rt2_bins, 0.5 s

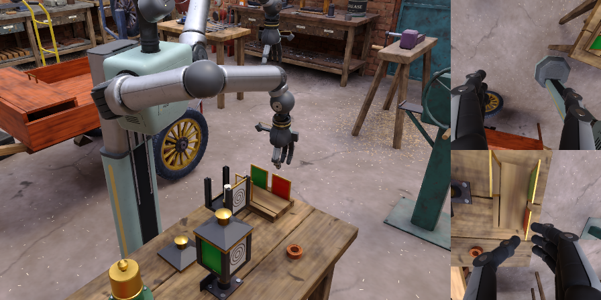R 534 31 188, 1 11 -99, 5 99 11, 18, tips 0 -19 145, 23 17 147, 0 17 146, -23 17 147. L 331 453 395, 0 0 -100, 0 -100 0, 126, tips 0 76 145, 23 -74 147, 0 -74 147, -23 -74 147. Base. Camera 848 -1053 870, -38 78 -50, 90 43 -1

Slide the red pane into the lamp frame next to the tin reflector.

0 131 136 98 127 129 85 218 128 128 128 128 128 128 128 128 128 128 128 128 128 128 128 128 128 128 0 128 128 128 128 128 128 128 128 128 128 128 128 128 128 128
